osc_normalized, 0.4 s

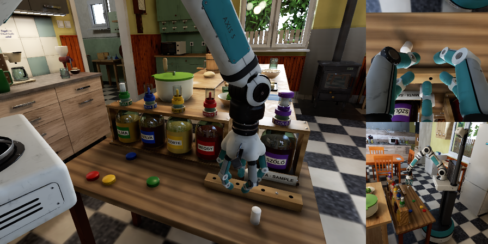R 521 -194 130, 0 1 -100, 55 83 1, 47, tips 0 -31 147, 30 -10 146, 18 25 147, -18 25 146, -30 -9 147. Base. Camera 117 -390 491, 65 65 -40, 69 -72 -3

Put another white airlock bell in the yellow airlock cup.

[0.076, -0.290, -0.156, 0.000, 0.000, 0.000, 0.41, 0.000, 0.000, 0.000, 0.000, 0.000, 0.000, 0.000, 0.000, 0.000, 0.000, 0.000, 0.000, 0.000, 0.000, 0.000, 0.000, 0.000, 0.000]
